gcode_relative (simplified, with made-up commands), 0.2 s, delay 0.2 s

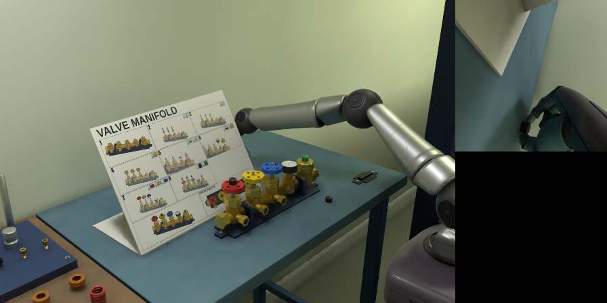R 885 11 15, 72 -27 -64, 35 94 0, 7, tips 15 32 124, 16 65 125, 6 43 74, -10 40 66, -21 39 60. Base. Camera -217 966 632, 65 -65 -38, -71 -70 -1

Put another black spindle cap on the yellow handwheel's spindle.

G91 G1 X0.0 Y0.0 Z0.0 A0.0 B0.0 C0.0 S0.0
M100 (thumb) 0.5 1.2 -1.2
M100 (index) 0.4 -1.0 -1.2
M100 (middle) 0.1 -0.8 -1.4
